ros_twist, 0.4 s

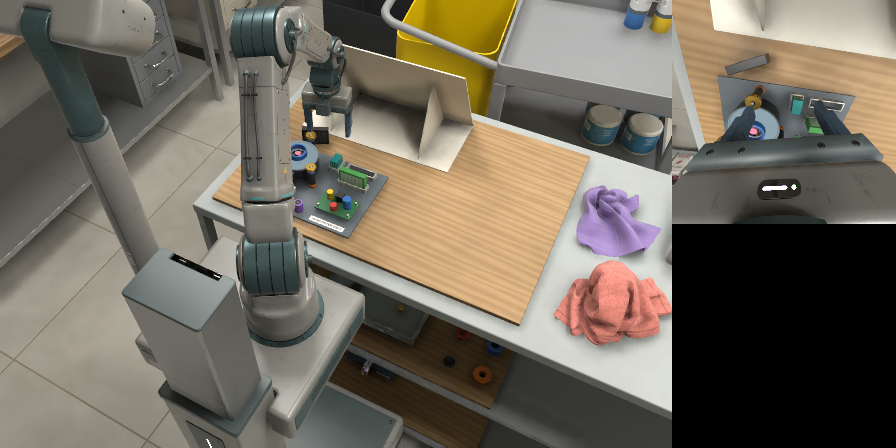R 555 168 122, 0 -1 -100, 24 -97 1, 86. Base. Camera -467 -446 1180, 55 33 -77, 48 -88 -3

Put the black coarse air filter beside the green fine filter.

twist: {linear: {x: 0.096, y: 0.153, z: -0.032}, angular: {x: 0.00, y: 0.00, z: 0.39}}
gripper: {position: 0.086}
cmd_vel: {linear: {x: 0.000, y: 0.000}, angular: {z: 0.000}}
